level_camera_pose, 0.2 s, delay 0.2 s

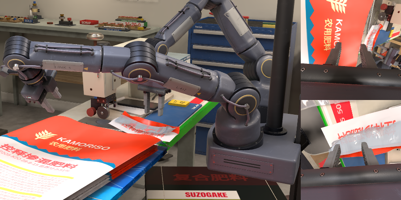R 23 495 1592, 0 100 2, -84 -1 54, 45. L -275 389 1319, 26 75 62, 29 -67 69, 40. Base. Camera 586, 1 28 96, 100 -2 0
R506624648500600502416499554045 L431597580526575562529433569040 B500500500

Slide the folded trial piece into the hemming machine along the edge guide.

R507624647500600500453500588045 L431597580525575561529433569040
